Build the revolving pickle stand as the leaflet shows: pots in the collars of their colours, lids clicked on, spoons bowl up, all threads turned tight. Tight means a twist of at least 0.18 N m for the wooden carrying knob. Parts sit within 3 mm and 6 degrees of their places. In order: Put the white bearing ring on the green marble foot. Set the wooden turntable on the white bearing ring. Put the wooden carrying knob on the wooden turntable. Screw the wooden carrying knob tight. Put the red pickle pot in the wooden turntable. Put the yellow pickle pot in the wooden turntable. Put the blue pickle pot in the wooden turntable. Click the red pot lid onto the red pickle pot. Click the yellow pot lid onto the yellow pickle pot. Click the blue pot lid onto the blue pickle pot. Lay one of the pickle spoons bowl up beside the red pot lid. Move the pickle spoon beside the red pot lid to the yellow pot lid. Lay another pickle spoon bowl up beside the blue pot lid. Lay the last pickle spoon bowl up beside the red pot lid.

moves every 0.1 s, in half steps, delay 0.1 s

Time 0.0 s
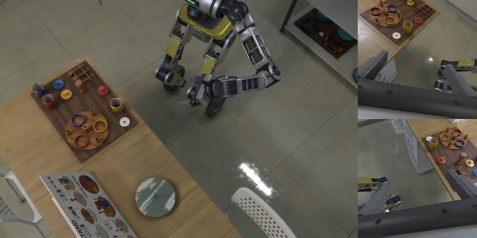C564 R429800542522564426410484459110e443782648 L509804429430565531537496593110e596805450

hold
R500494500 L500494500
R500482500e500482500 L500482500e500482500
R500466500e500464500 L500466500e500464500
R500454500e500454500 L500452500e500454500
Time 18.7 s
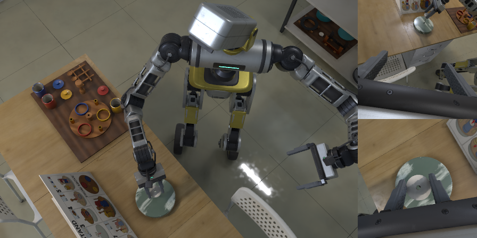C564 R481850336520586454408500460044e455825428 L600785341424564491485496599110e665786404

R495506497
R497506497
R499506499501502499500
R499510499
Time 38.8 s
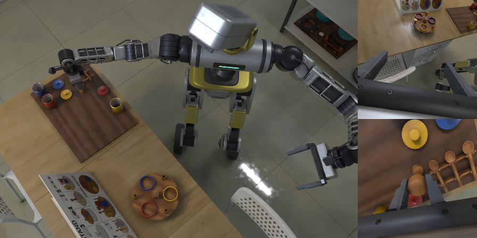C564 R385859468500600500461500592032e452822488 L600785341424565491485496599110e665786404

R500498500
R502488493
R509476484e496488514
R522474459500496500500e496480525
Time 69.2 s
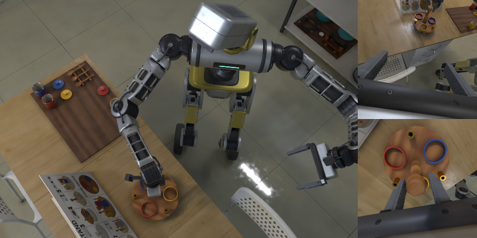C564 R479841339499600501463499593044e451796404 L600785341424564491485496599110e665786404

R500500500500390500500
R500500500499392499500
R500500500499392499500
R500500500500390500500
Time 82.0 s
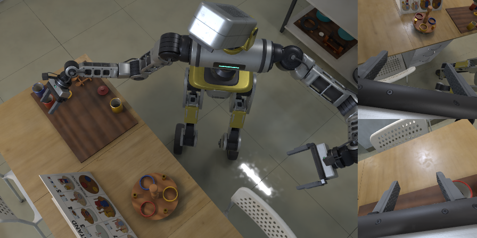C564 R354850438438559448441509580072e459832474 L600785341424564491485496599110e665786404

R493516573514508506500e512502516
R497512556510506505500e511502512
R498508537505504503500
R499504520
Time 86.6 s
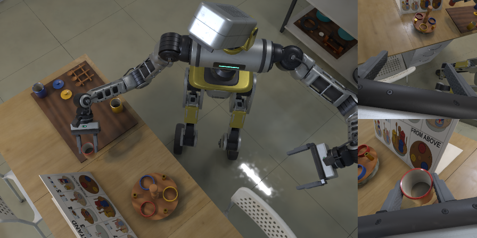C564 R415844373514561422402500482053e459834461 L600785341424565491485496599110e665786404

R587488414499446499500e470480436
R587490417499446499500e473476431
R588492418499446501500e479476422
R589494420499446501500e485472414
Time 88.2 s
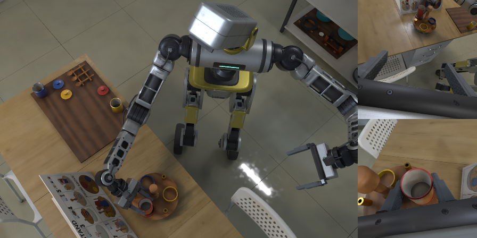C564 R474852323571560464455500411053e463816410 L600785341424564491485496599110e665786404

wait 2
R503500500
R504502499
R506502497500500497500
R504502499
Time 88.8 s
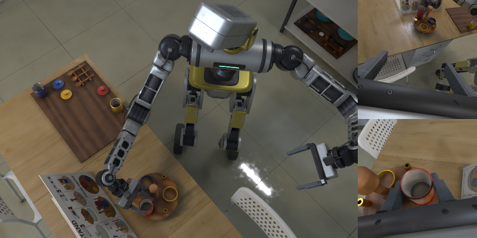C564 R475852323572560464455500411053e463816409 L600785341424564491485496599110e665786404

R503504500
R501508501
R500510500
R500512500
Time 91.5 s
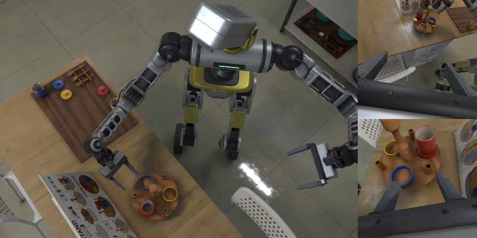C564 R452852355557565450435500424070e455831444 L600785341424564491485496599110e665786404

R468496612507534505500e519522620
R471498612508534503500e529514613
R473500613510534505500e538508608
R473500613510534505503e547504603
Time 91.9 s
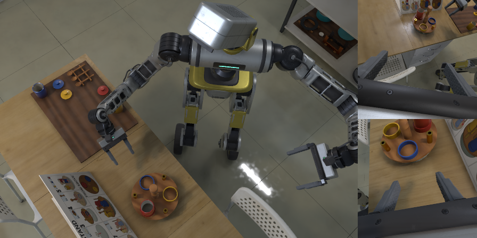C564 R445851383538571441416500446070e461834470 L600785341424564491485496599110e665786404

R474500615510534505500e554498596
R474502615510534505500e560494588
R472504616508534503500e566490583
R474506618510534502500e568484576
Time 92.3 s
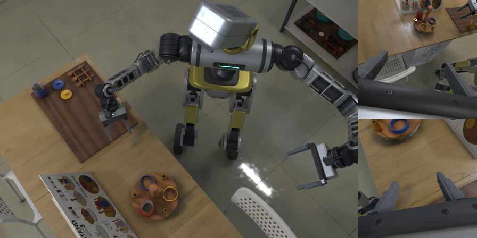C564 R440851405522576438406499466073e474833489 L600785341424564491485496599110e665786404

R474506618510534502500e569480568
R474508618510532502500e568478558
R475510616508526500500
R477510612506520500500
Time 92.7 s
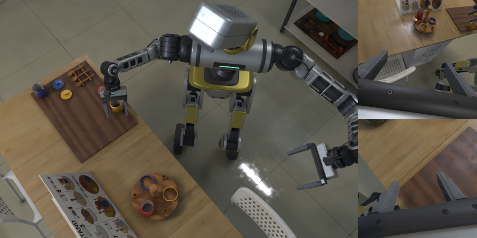C564 R434852430506580440401499489073e488828503 L600785341424564491485496599110e665786404

R476510596503512500500
R480508577501506499500
R486506550
R491506529
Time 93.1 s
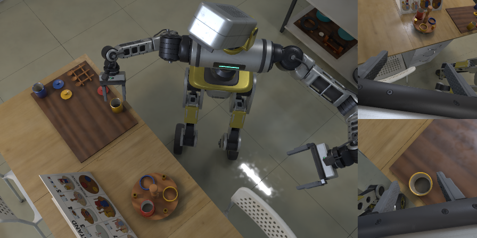C564 R430853447503580441400500494073e493823509 L600785341424564491485496599110e665786404

R496504514
hold
hold
hold
R500514492e503510489
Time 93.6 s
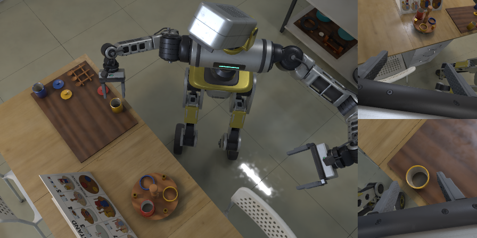C564 R430854449503581441400500494073e493823509 L600785341424564491485496599110e665786404

R501532483e505516482
R503546476e505518479
R503550473503500500500e504518480
R504542478
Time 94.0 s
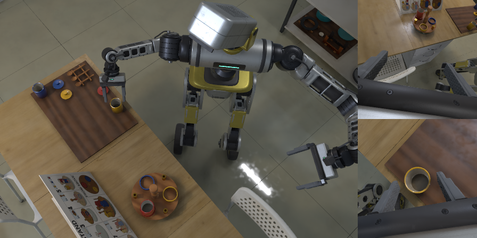C564 R430861445503581441400500494073e494826505 L600785341424564491485496599110e665786404

R502530485
R500516492
hold
hold
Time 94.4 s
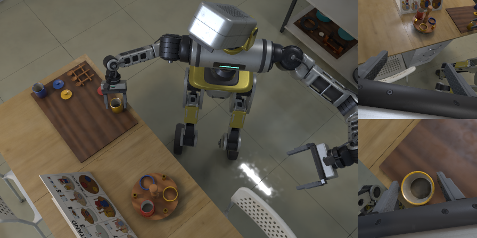C564 R431867442503581442400500494073e494828503 L600785341424564491485496599110e665786404

R500500500500500500460
R500500500500500500460
R500500500500500500460
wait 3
R500500500500500500460
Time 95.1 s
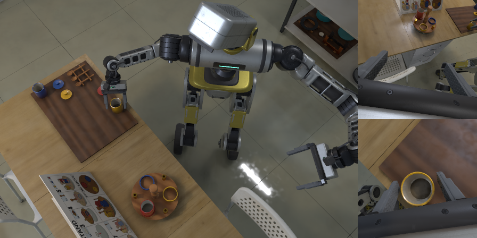C564 R430867442503581442400500495053e494828503 L600785341424564491485496599110e665786404

R500500500500500500490
R500500500500500500490
R500500500500500500490
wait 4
R504486496
R511474488
R526472466
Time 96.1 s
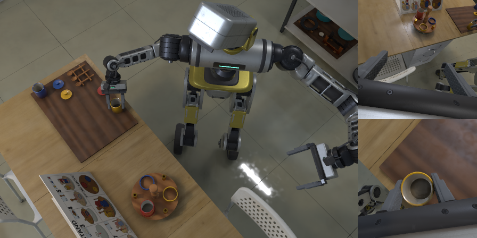C564 R431865441503581442400500495053e495827504 L600785341424564491485496599110e665786404

R543476443
R557476422e518520473
R566476412e519526464
R569474406e514528458
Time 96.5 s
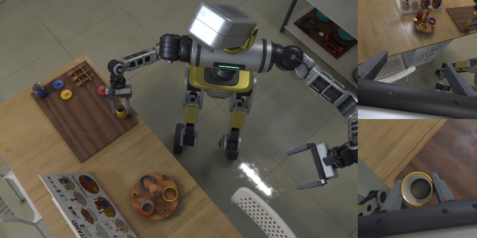C564 R441859428503581442400500495053e498831499 L600785341424565491485496599110e665786404

R570476405
R569476403e498524456
R568476405e481522461
R568478405
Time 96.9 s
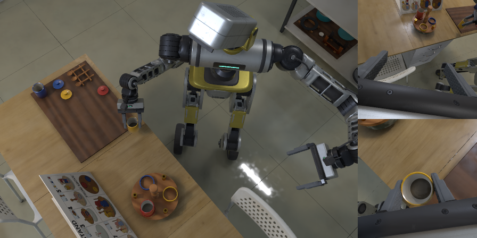C564 R456854407503581442400500495053e497836489 L600785341424564491485496599110e665786404

R569480406
R569478403
R569480403499498499500e489522416
R566480403e457514425
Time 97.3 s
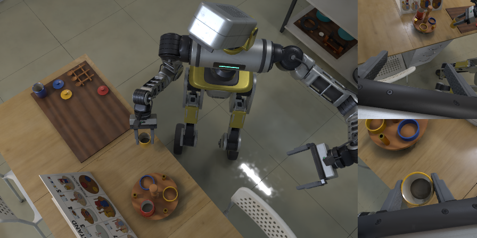C564 R471850386503581442400500495053e495842472 L600785341424565491485496599110e665786404

R566482403e400502431
R563484406e372488424
R560490411e389478412
R556494415e426474405
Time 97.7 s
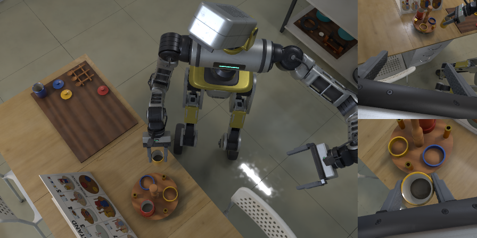C564 R485846365503581442400500494053e474841454 L600785341424565491485496599110e665786404

R547496418e457474407
R534502427e469472423
R520512439e469472442
R512522441e471472453
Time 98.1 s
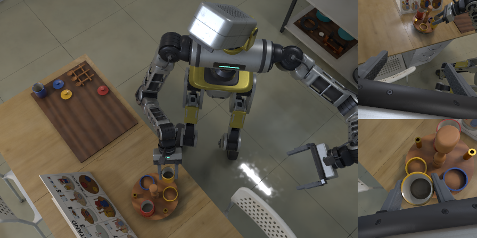C564 R495847348503581442400500494053e466835437 L600785341424565491485496599110e665786404

R505528442e476472455
R502522455e483478467
R500514473e490486480
R501506489e495494491
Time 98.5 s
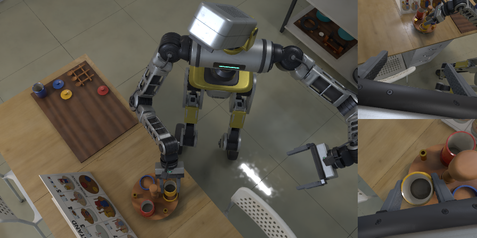C564 R496851337503581442400500494053e462830429 L600785341424565491485496599110e665786404

hold
hold
hold
R500502500
R497506497501500501500
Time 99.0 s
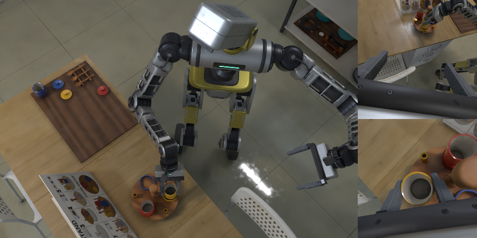C564 R496852336504581441400500494053e462830429 L600785341424564491485496599110e665786404

R497510497
R499510499
R500510500
R500510500
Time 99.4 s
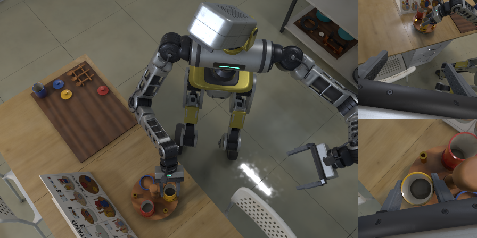C564 R495854336503581442400500494053e462830429 L600785341424564491485496599110e665786404

R500510500
R500510500
R500510500
R500512500
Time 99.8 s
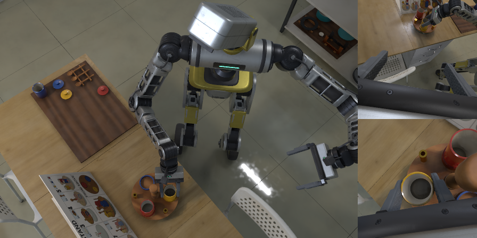C564 R495857336503581442400500494053e462831430 L600785341424564491485496599110e665786404

R500508500
R501504501
hold
hold
R500502500500500500510
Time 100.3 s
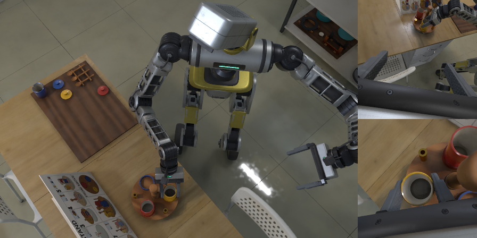C564 R495858336503581442400500494053e462831430 L600785341424564491485496599110e665786404

hold
hold
hold
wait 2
R501488513
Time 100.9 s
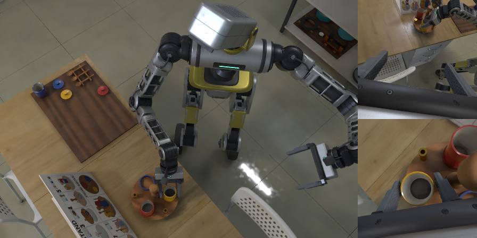C564 R495858336503581442400500494063e462831431 L600785341424564491485496599110e665786404

R499474525
R498464537
R495458542
R485462546
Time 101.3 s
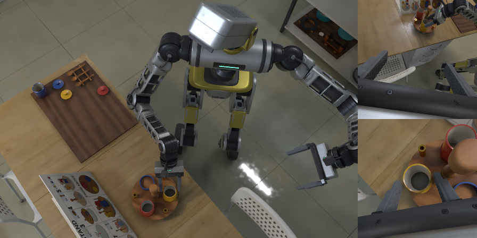C564 R495850343503581441400500494063e459830434 L600785341424564491485496599110e665786404

R472472552501502499503
R446480562500504500500
R422486572499508501503
R409490579497512500500
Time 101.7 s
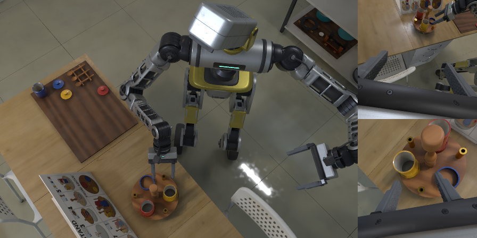C564 R484846357501581441400500498069e448826447 L600785341424564491485496599110e665786404

R404496578497516500503e448456616
R399498577494522500500e465454620
R397500576494528500500e482454621
R397502576494530503500
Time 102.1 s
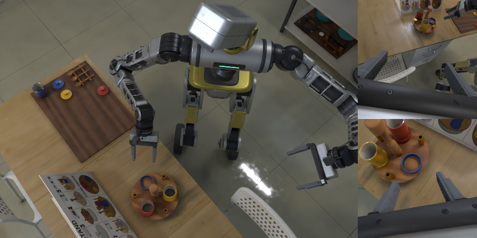C564 R462845374493579439401501513072e440816473 L600785341424564491485496599110e665786404

R395504575493530504500
R394504576493530504500
R390506577494532503500
R390506577494532503500
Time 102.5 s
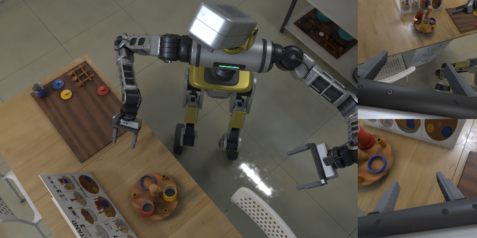C564 R440845390478575438406500534072e447811496 L600785341424564491485496599110e665786404

R391508579493532504500e573510564
R394508579494532505500e584532543
R395508578494532505500e571528528
R394508576494530505500e546512521
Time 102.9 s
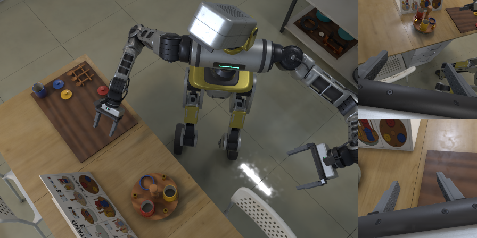C564 R414846409460571442418500557072e462814507 L600785341424564491485496599110e665786404

R394508579496530504500e539518508
R395508578496530504500e533522498
R397508576494530505500e517512498
R396510579495530507500e503504497
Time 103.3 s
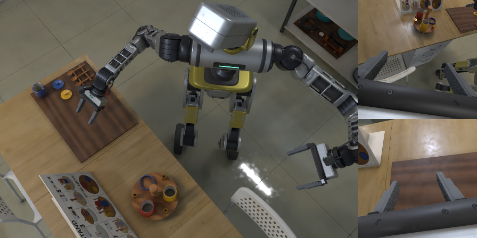C564 R394848424447567448430501572072e468817508 L600785341424564491485496599110e665786404

R396508579495530507500e495504494
R396508579495532507500e488504489
R396508579497530505500
R398510578497526505500
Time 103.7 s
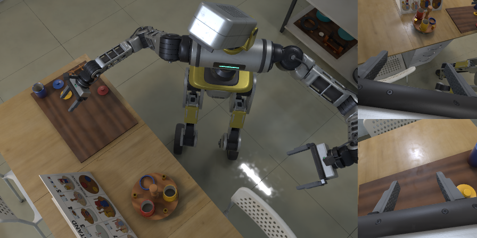C564 R371850441434563459448501585072e465817506 L600785341424564491485496599110e665786404

R398510578497522505500
R401510578498518504500
R408508574500512503500
R422508562500506503500
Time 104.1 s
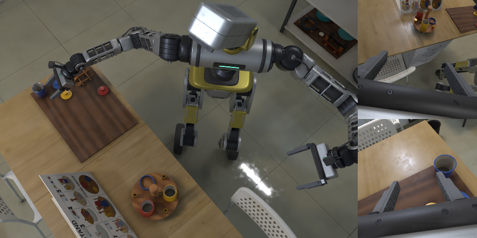C564 R348852460427561468460501592072e456813503 L600785341424564491485496599110e665786404

R439506549
R461504532501502501500
R479502516
R491500505
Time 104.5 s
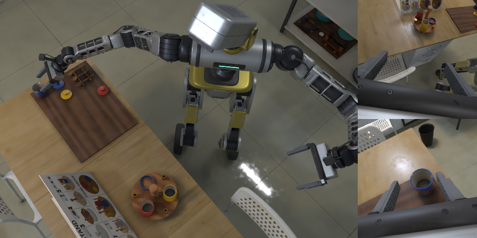C564 R340853466427560468461501592072e450809501 L600785341424564491485496599110e665786404

hold
hold
hold
R493516495
R483534493
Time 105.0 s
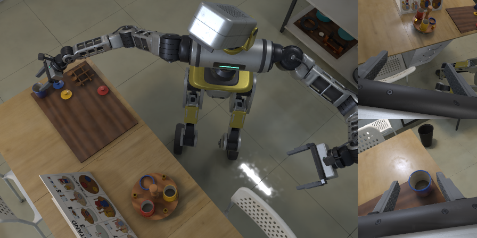C564 R340853466426560469461500592072e449809500 L600785341424564491485496599110e665786404

R478546490
R476550492
R481542493503498500500
R486532494
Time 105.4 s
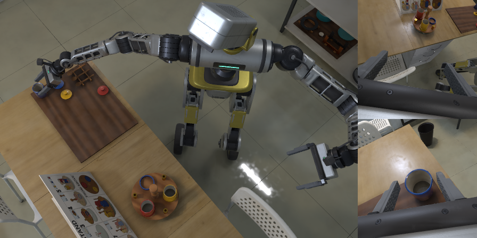C564 R335864464427560468460500592072e444811491 L600785341424564491485496599110e665786404

R492516497500500500500
R497504500
hold
R501502501500500500460
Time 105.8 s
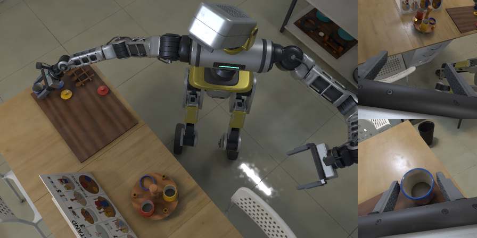C564 R334866463427560468460500592072e443812488 L600785341424564491485496599110e665786404

R500502500500500500460
R500500500500500500460
R500500500500500500490
R500500500500500500490
R500500500500500500490
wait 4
R503486497
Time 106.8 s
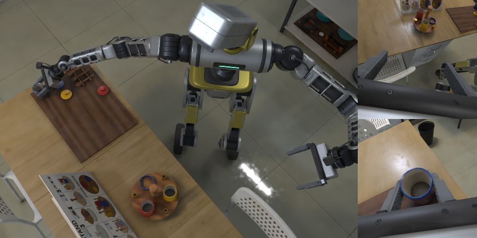C564 R334866463427560468460500592053e443812488 L600785341424564491485496599110e665786404

R509472492
R528468477
R550472460500498500500e536502546
R571474442500494500500e550518541
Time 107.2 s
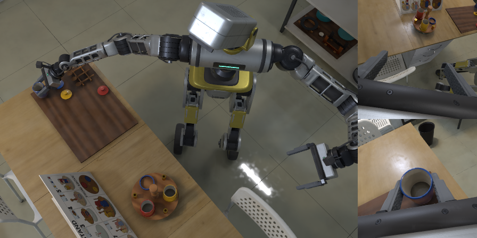C564 R338861460427560468460499592053e448811496 L600785341424565491485496599110e665786404

R583474431499488499500
R591476424499480499500
R594480422497472500500
R595482420499466501500
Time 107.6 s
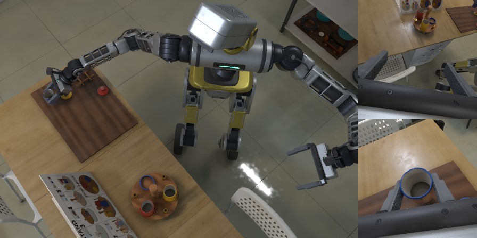C564 R356856445431560461450499587053e458815503 L600785341424565491485496599110e665786404

R597484419500462500500
R595484417500460497500
R598486418499458499500e511494512
R598486418499458499500e508500506
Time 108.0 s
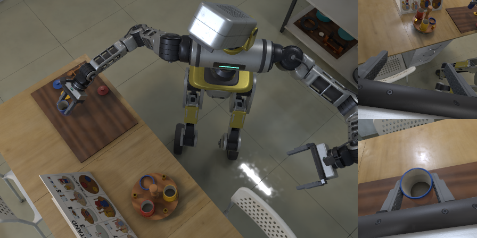C564 R377852428444561443428499570053e462813508 L600785341424565491485496599110e665786404

R598486418500458500500
R599488419500458500500e500506494
R598488420499458499500e499512487
R598488420499458499500
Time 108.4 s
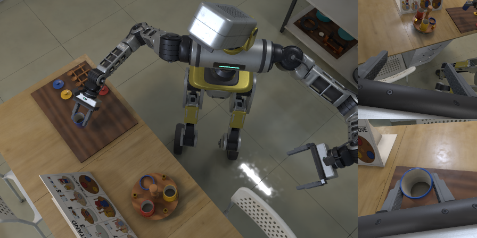C564 R399849411464561429411500545053e463814507 L600785341424564491485496599110e665786404

R599488422500458500500
R599488422500460500500
R599490422499460499500
R598492423499458499500
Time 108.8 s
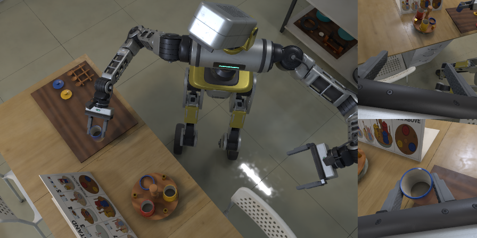C564 R420847394487561421401500516053e456814502 L600785341424564491485496599110e665786404

R596492425500460500500
R598492423500460500500
R598494423500460500500
R596498425500462500500
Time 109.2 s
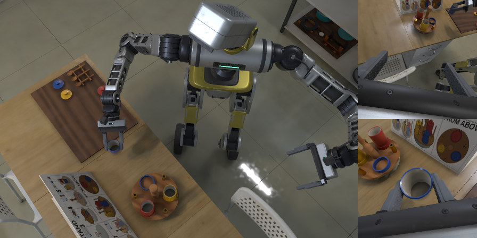C564 R442846377511561421401500486053e446814490 L600785341424565491485496599110e665786404

R593500424500468500500
R589504426499476499500
R582508427499482499500
R565516434500488500500
